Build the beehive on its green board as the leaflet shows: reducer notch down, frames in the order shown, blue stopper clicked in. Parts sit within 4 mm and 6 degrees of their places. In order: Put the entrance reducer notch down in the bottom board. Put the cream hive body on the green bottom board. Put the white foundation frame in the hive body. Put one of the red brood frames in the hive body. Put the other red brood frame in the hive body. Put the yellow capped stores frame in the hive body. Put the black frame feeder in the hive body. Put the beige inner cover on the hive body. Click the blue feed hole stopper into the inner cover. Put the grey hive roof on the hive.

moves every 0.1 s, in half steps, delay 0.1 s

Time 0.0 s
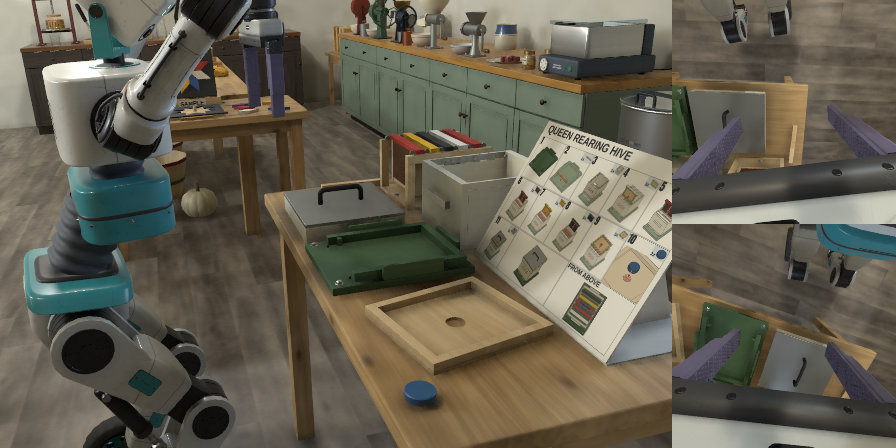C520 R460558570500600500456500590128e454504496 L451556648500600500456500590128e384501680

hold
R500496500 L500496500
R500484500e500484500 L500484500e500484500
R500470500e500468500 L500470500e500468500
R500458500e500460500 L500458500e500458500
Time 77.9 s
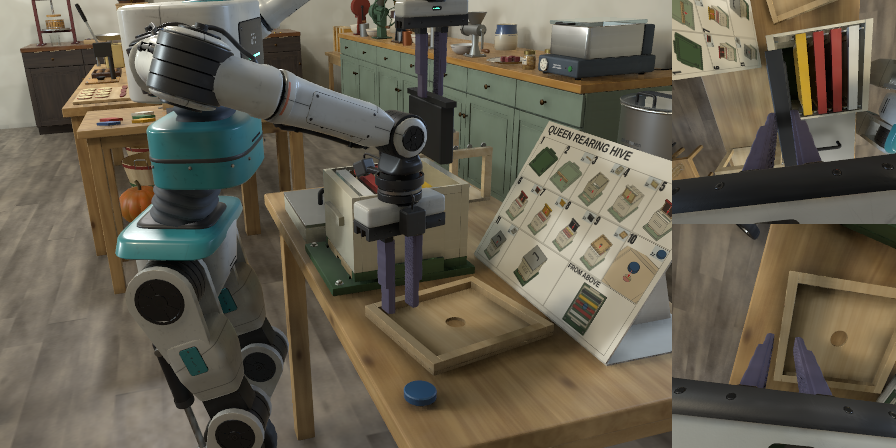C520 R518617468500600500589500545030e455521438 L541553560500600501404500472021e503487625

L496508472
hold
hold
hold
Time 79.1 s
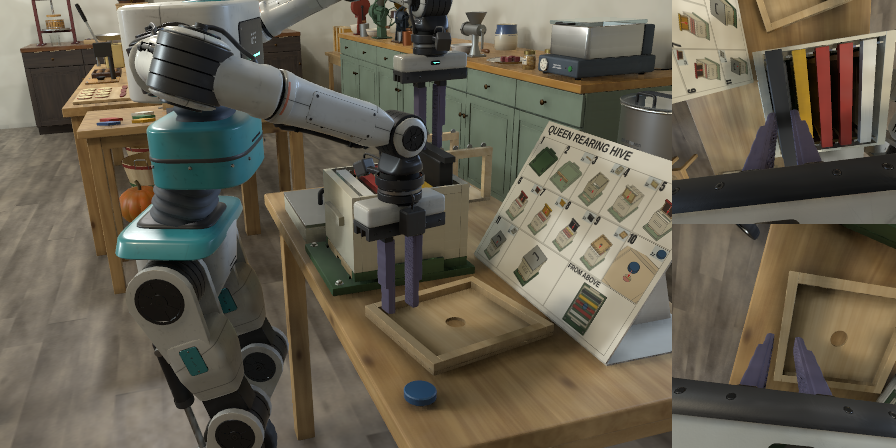C520 R518617468500600500589500545030e455521438 L540578553500600500404500472021e508497619

L498526501
L500506500
hold
L500500500
hold
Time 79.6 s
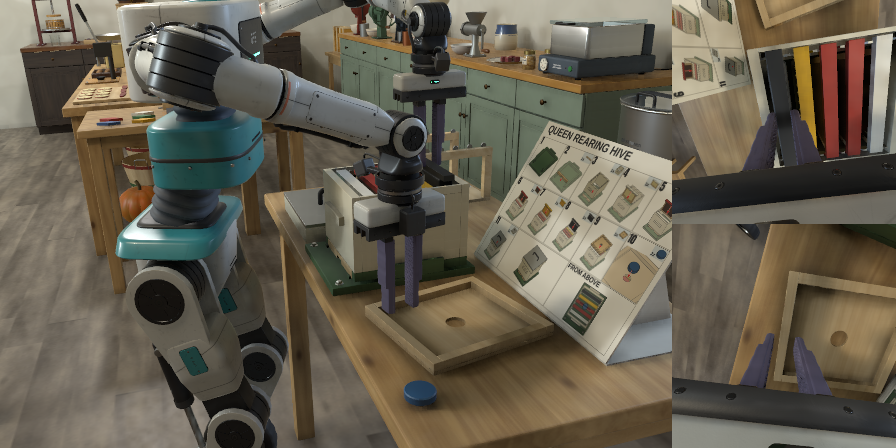C520 R518617468500600500590500545030e455521438 L540584553500600500404500472021e509499619

L500506500
L500512500
L500516500
L501514502
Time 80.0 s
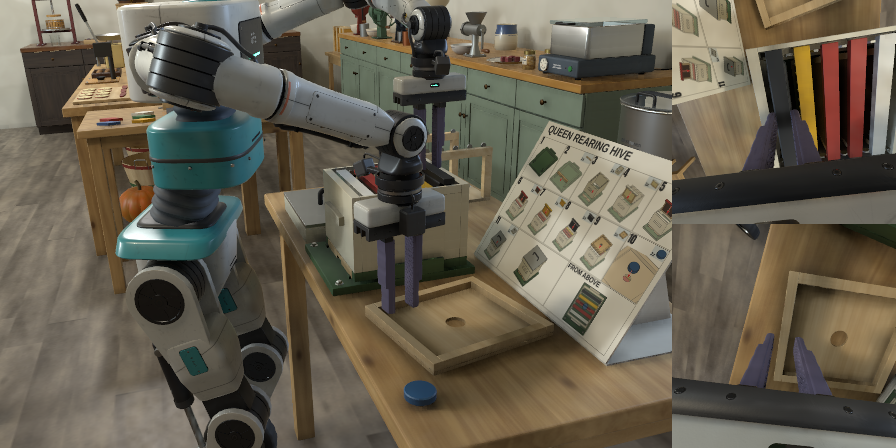C520 R518617469500600500589500545030e455521438 L540586553500600500404500472021e509500619

hold
L500500500
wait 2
L500500500501500502510
L500500500501500502506
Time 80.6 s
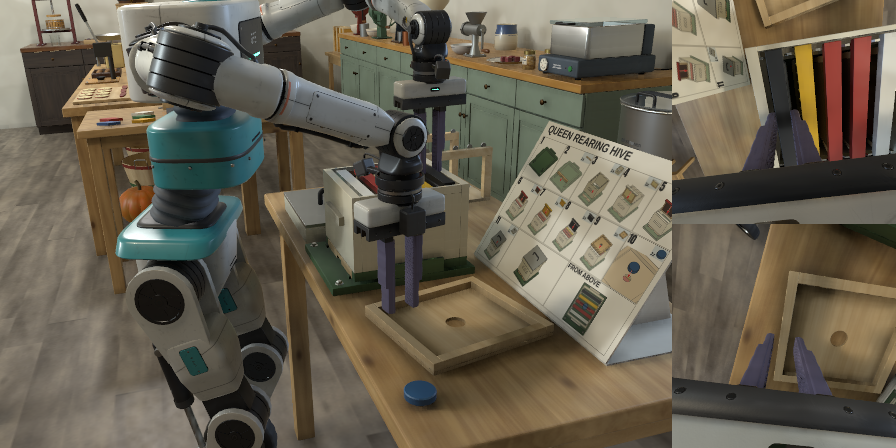C520 R518617469500600500589500545030e455521438 L540588553500600500404500472021e509501619

hold
hold
hold
hold
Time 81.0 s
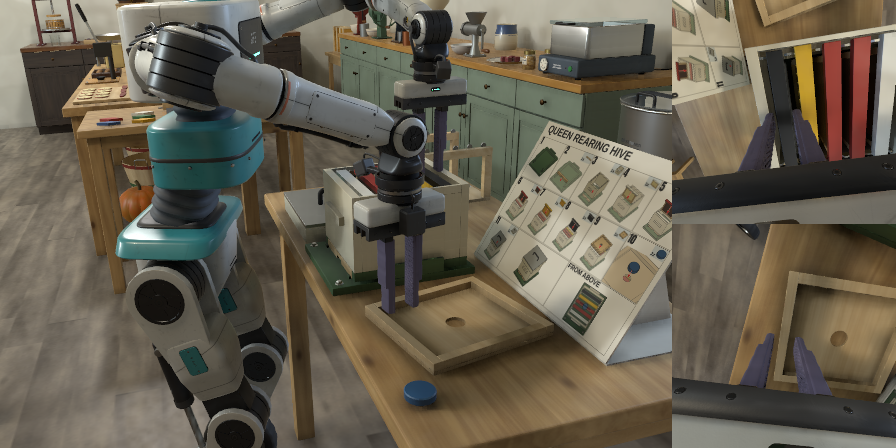C520 R518617469500600500589500545030e455521438 L540588553500600501404500472027e509501618

R500510500 L500488500499502498500
R501528502 L498464501499508498500
R501544502 L496446505497516499511
R499550503 L491444512496524500500
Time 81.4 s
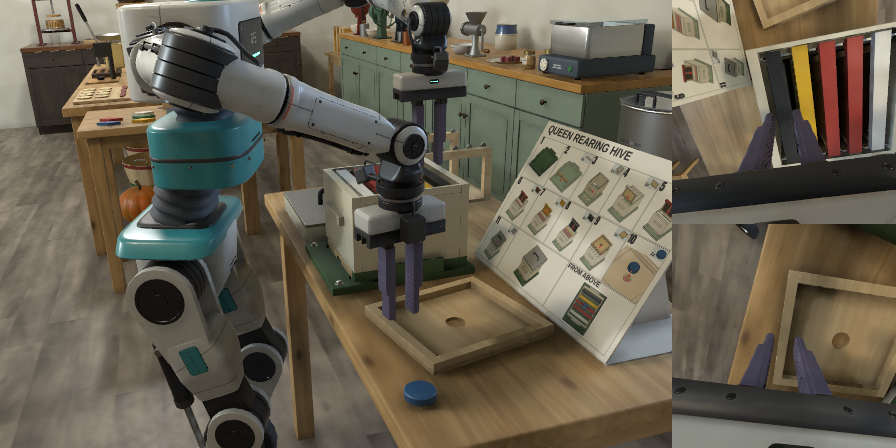C520 R518621469500600500590500545030e456522439 L540582553501600500403500477027e509499619

R501544502 L485448522496528500500
R500534500 L481456531496528500500
R500522500500500500470 L477466541496528500500
R500510500 L474476547496530500500
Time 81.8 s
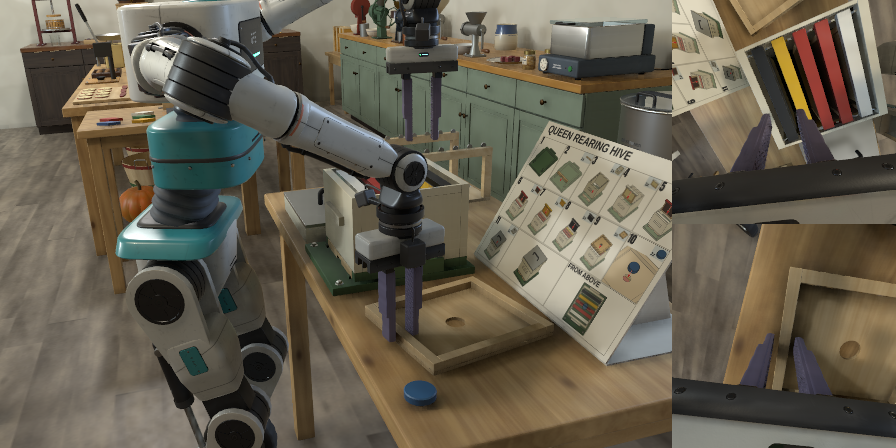C520 R518630469500600500590500545030e460525440 L536572559501600496400500497038e507494628

L472488555497532502500
L468500562495534503500e490500575
L467510563495536503500e486504577
L465518564495536503500
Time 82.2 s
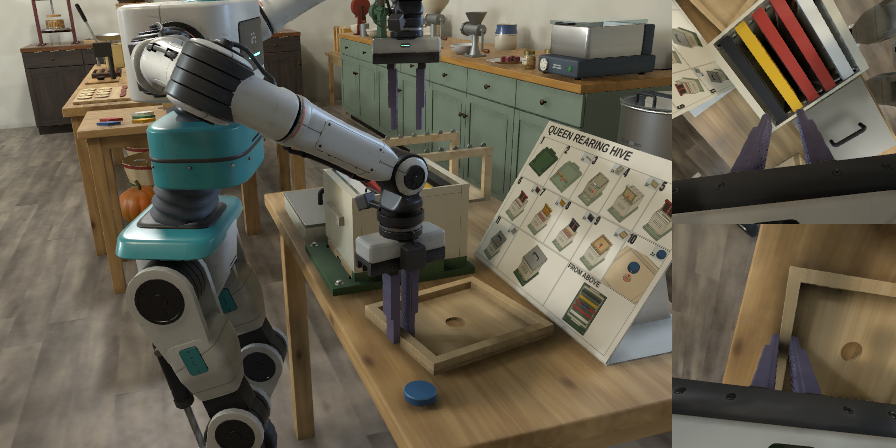C520 R518631469500600500589500545016e460525440 L530570571499600492403501522038e505492644

L464524562495536503500
L462528559496536505500
L461532557496536505500
L461534557496536505500
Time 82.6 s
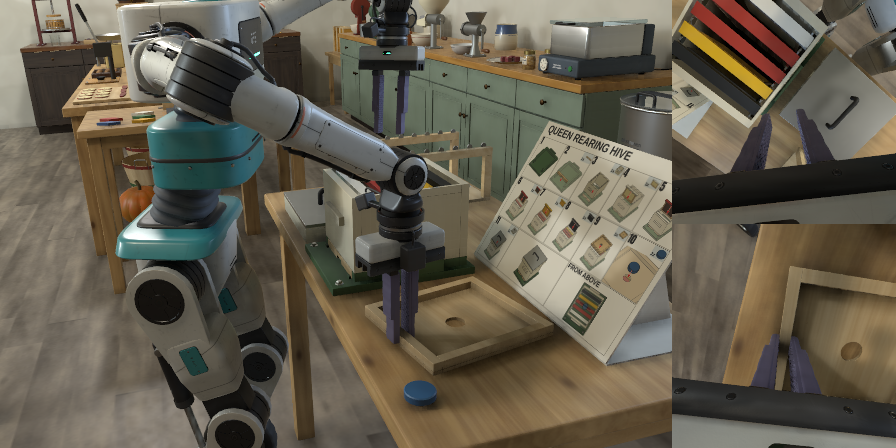C520 R518631469500600500590500545016e460525440 L522575585494599488413500548038e502497661

L460534555496536505500
L459534553496536505500
L458536552499536505500e477524545
L458536552499536505500e477524541
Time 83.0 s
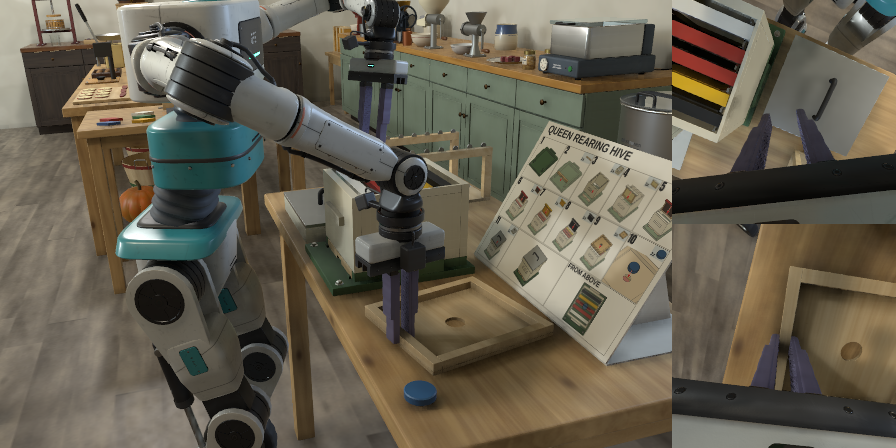C520 R518631469500600500590500545016e460525440 L513583597488598487429501571038e497504674

L456536553497536506500e474526543
L455538554497536506500
L455538551499536505500
L454536549499536505500
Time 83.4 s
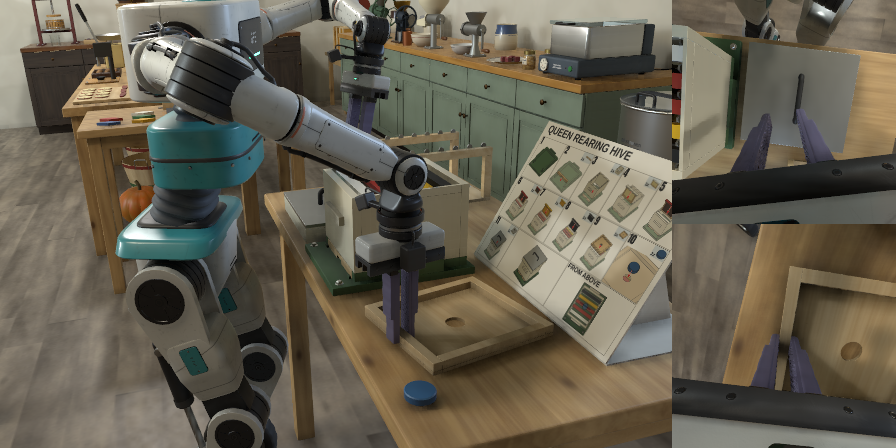C520 R518631469500600500590500545016e460525440 L503591608481597489451500587038e491510684

L459532544499532505500
L467526535500524504500
L480516521499516503500
L491506508
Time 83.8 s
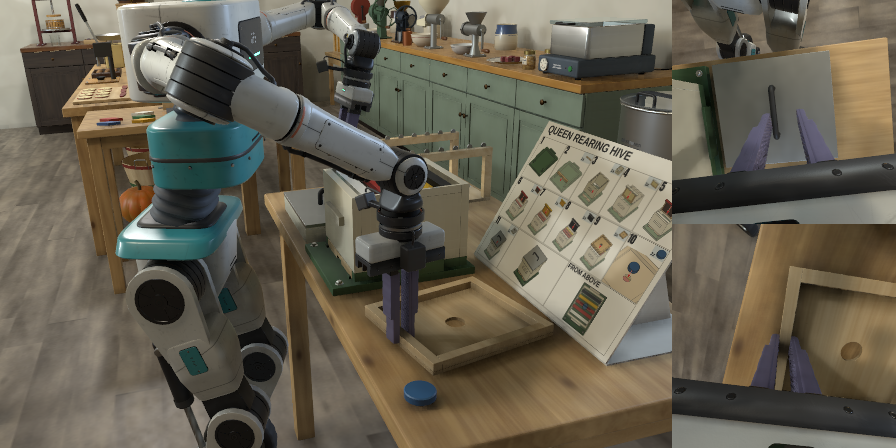C520 R518630469500600500590500545016e460525440 L495598617475597493471500596038e486515690

hold
hold
R500470500
R501438502500502500500
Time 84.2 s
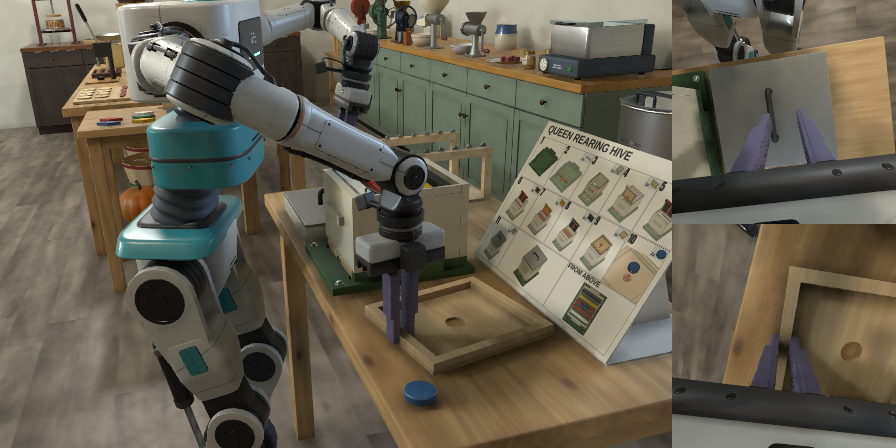C520 R518630469499600500590501545016e460525440 L494598617475597493473500596038e485516691

R503414505501504497500
R499402510501506497500
R499396514502506499500
R498398522500504500500
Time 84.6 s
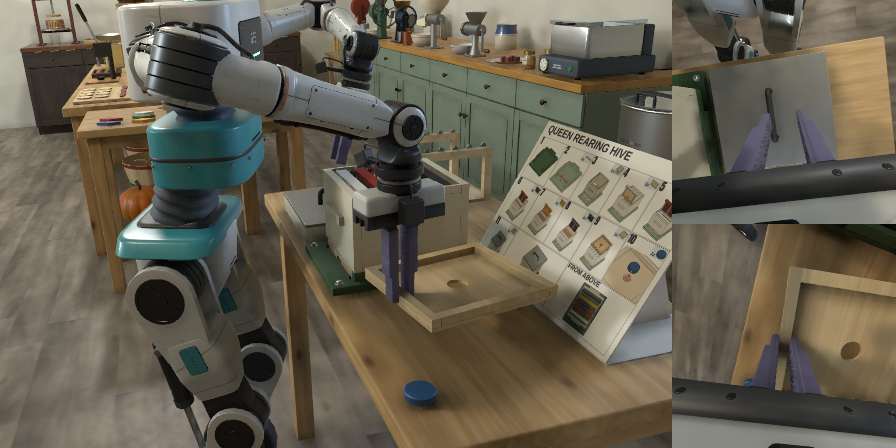C520 R518611470500600500591500542016e455521438 L494598617475597493473500596038e486516691

R499402531500504500500
R499406542500506500500
R497412555502506499500e516466512
R494420566502504499500e520464514
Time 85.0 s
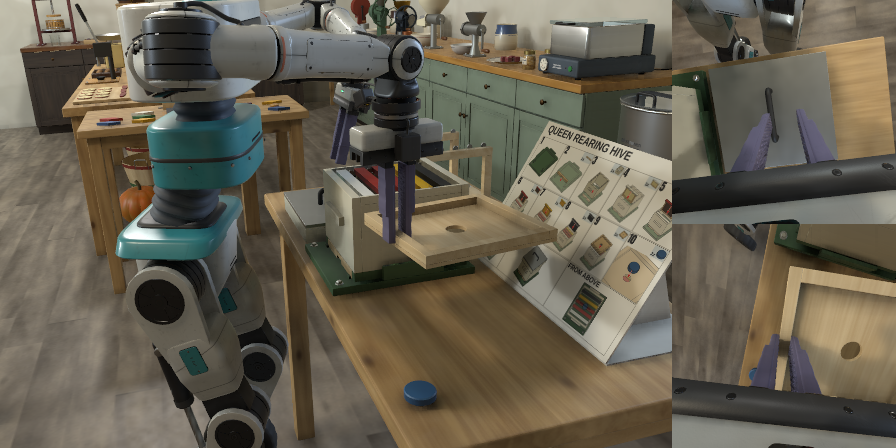C520 R518589478500600499593500538016e454516438 L494598617475597493473500596038e486516691

R491434577502504499500e527464519
R487446586500506500500
R481462592
R476476594502504499500
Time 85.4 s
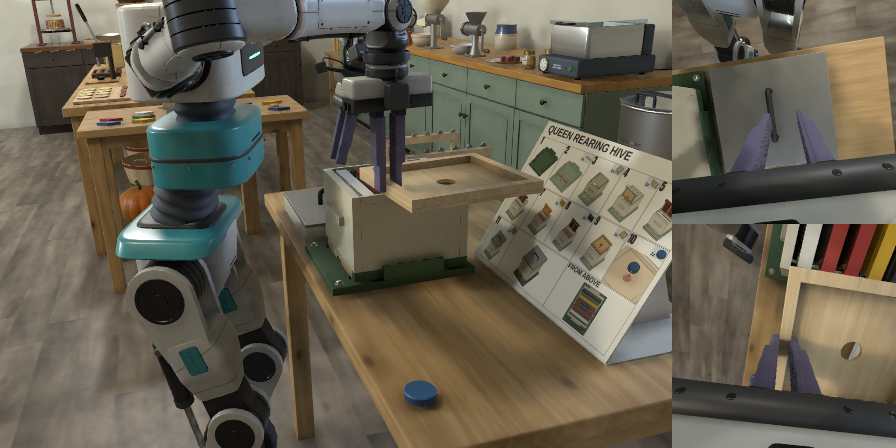C520 R515576495500600499594501534016e460507443 L494598617475597493473500596038e486516691

R470488597503506498500
R465498596e540470537
R460508596502504499500
R459514594503506501500
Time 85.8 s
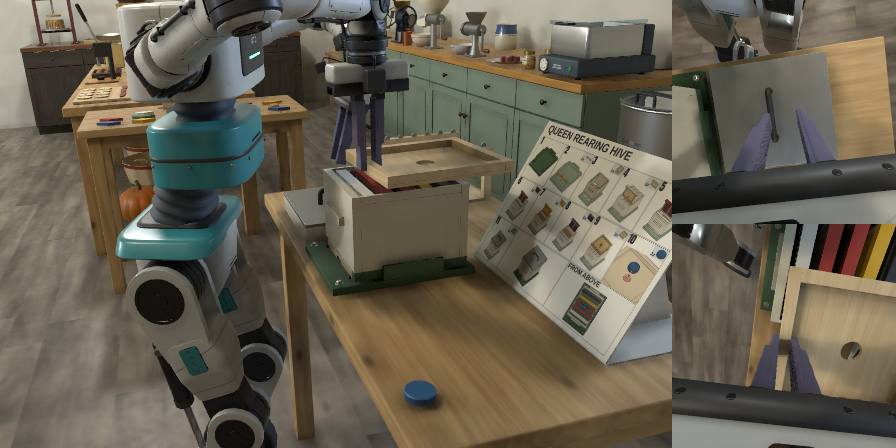C520 R508574516500600499595500531016e470501451 L494598617475597493473500596038e486516690

R457520591
R459522586503504498500
R465520568e536486551
R475516549502500499500e526488541
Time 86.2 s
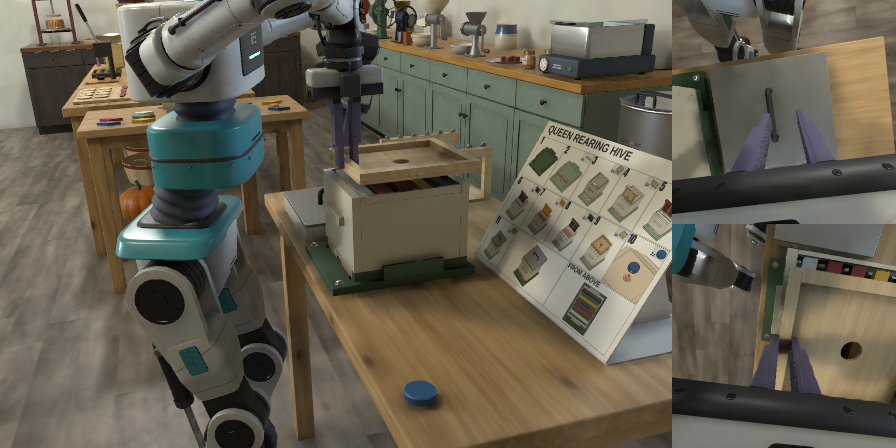C520 R499579536500600499596500527016e482497463 L494598617475597493473500596038e486516690

R489510525
R498502508
hold
hold
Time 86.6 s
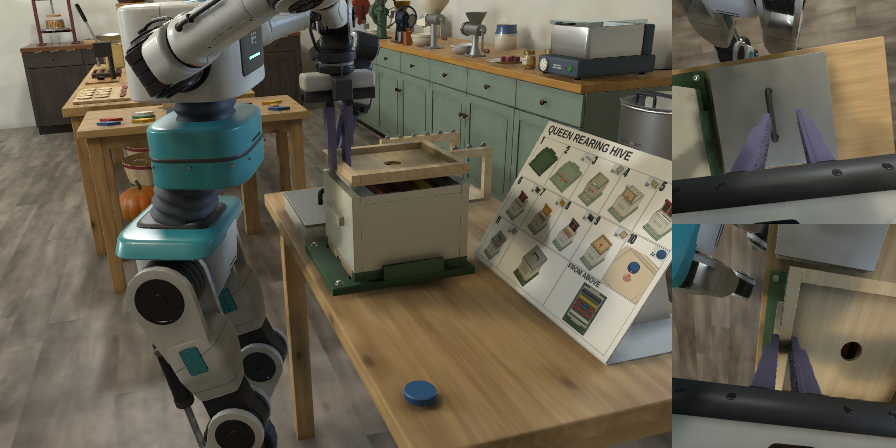C520 R496581541500600500596500527016e485496469 L494598617475597493473500596038e486516691

hold
hold
R502512499501500497500
R500524500
R500524500
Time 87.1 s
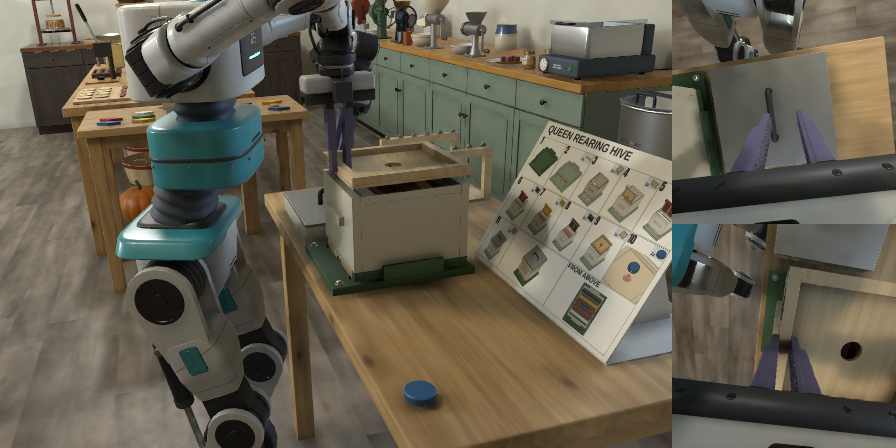C520 R497583540500600500596500527016e485496468 L494598617475597493473500596038e486516691

R501518502
hold
R500502500
hold
hold
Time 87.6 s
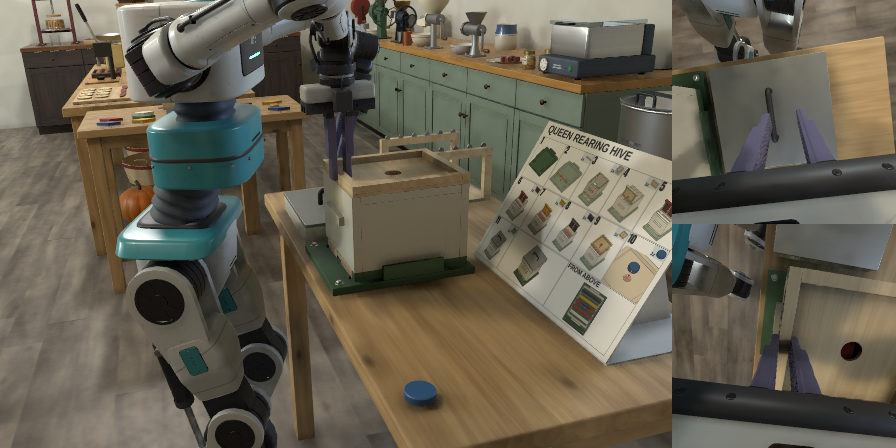C520 R497586541500600500596500527016e487498469 L494598617475597493473500596038e486516691

R500502500500500500513
hold
hold
hold
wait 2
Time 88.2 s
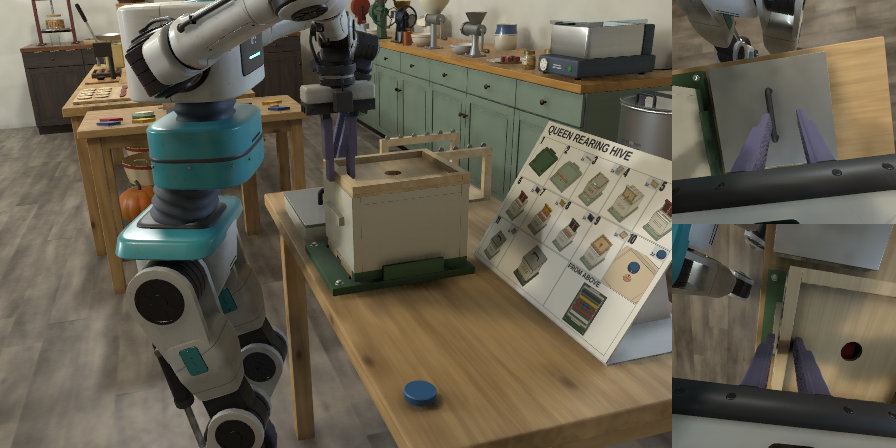C520 R497586541500600500596500527029e487498469 L494598617475597493473500596038e486516691

R499486498
R499460498
R501448490500500500528
R505452476
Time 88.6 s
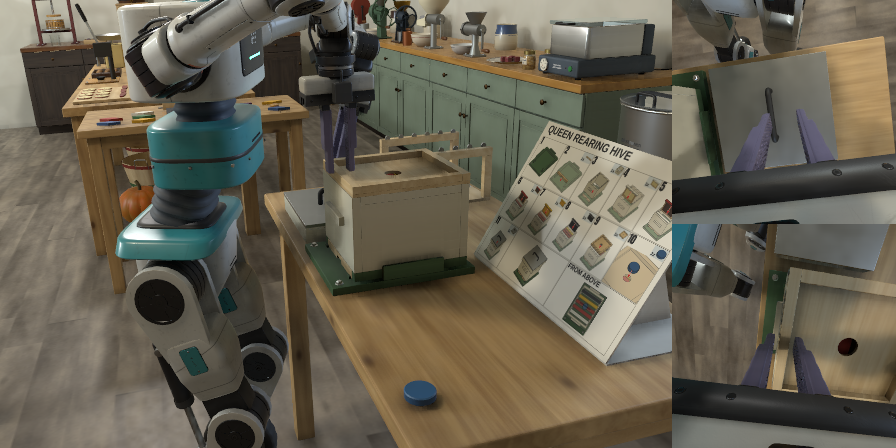C520 R497580540501600500596499528029e486497468 L494598617475597493473500596038e486516691

R511466455
R517480433e453506446
R520498417e446518438 L500500500
R521514407e444530438
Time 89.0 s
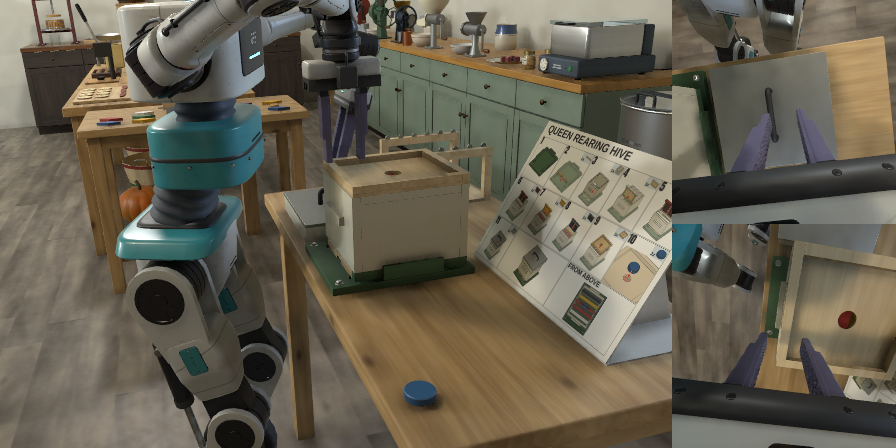C520 R499574529500600501596499527057e477496459 L494598617475597493473500596038e485516691

R523526404
R524530406
R524536406
R523538407
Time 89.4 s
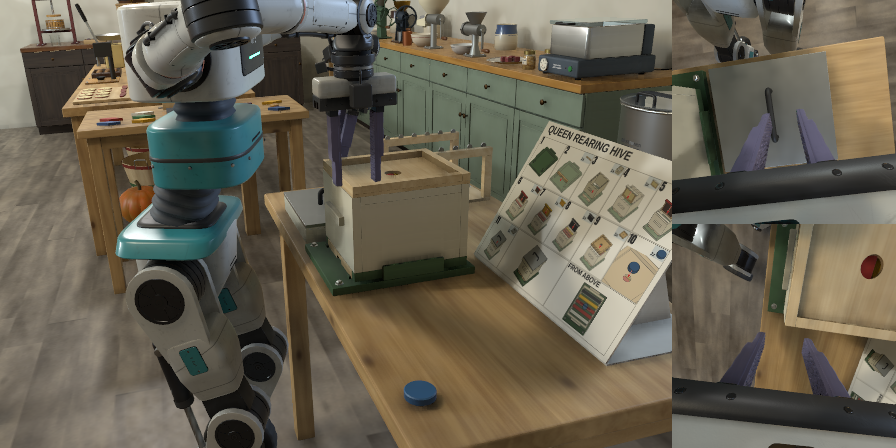C520 R504580508500600501596500528057e465505446 L494598617475597493473500596038e485516691

R521542407
R524542408
R522544409
R522546409e467520487
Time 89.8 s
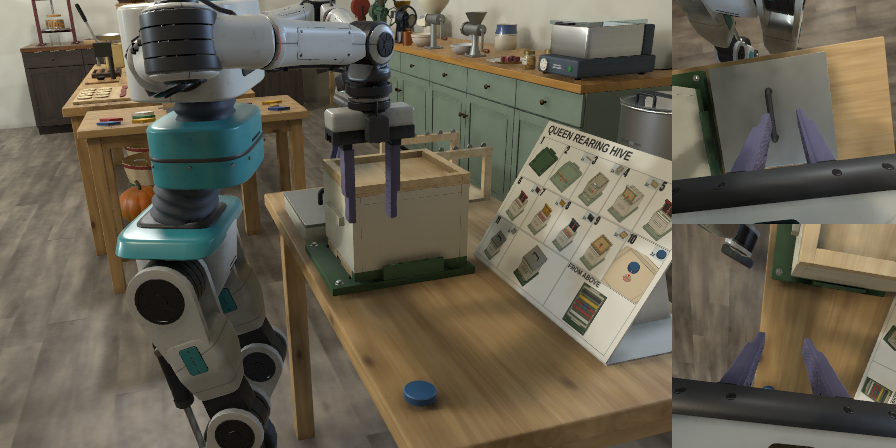C520 R509589487500600501596500528057e454514439 L494598617475597493473500596038e485516691

R522546409
R521544412
R519546413
R518548411
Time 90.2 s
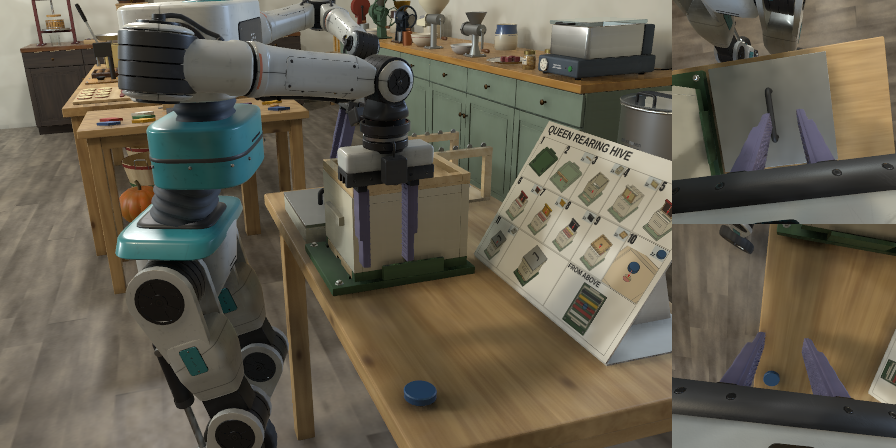C520 R514599467500600501596500528057e447519436 L494598617475597493473500596038e485516691

R520548410
R520548410
R519548413
R519548416e519504505
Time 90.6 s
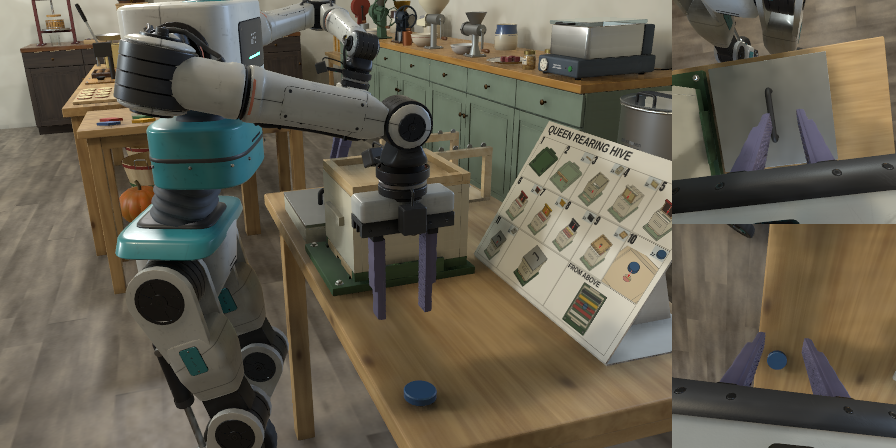C520 R518610448500600501596500527057e446522435 L494598617475597493473500596038e485516691

R516542424
R515532441
R509522463
R504508484
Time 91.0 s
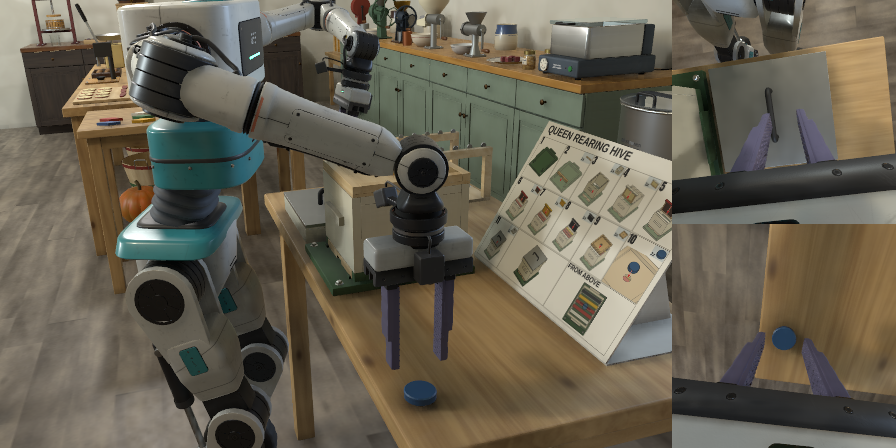C520 R521618434500600501596500527057e451524437 L494598617475597493473500596038e485516691

hold
hold
hold
R501526502
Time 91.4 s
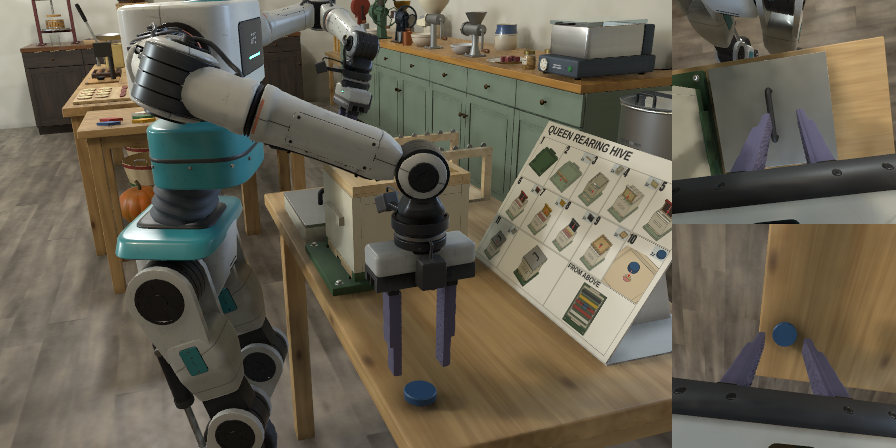C520 R521619432500600500596500527057e451524437 L494598617475597493473500596038e485516691

R503550501
R503552501
R501540502
R500522500
